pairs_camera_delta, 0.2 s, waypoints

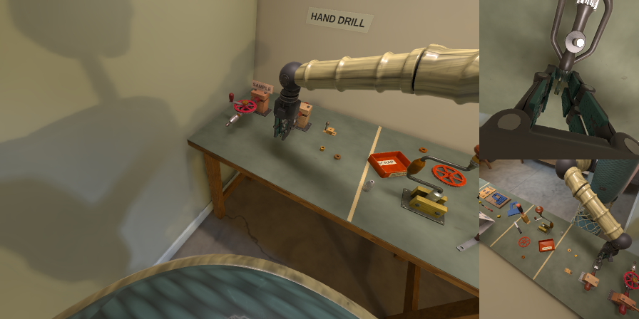R 172 -110 820, 0 68 73, 83 41 -38, 21. Base. Camera 1389, 0 -68 -73

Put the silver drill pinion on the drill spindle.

position x=+2 y=-2 z=+2 rotation rx=+0.5 ry=+0.3 rz=-0.3 grip=-20 | base forward=+0 left=+0 turn_left=+0.0
